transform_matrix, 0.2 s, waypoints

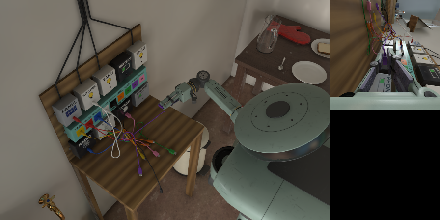R 680 -226 103, 27 95 -14, -1 14 99, 11. Base. Camera 81 568 1250, 39 -51 -77, -80 -60 0
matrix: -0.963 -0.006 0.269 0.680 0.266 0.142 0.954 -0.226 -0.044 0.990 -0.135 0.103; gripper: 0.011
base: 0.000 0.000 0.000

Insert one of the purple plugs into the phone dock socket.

matrix: -0.939 -0.003 0.343 0.754 0.343 0.055 0.938 -0.240 -0.021 0.998 -0.051 0.057; gripper: 0.000
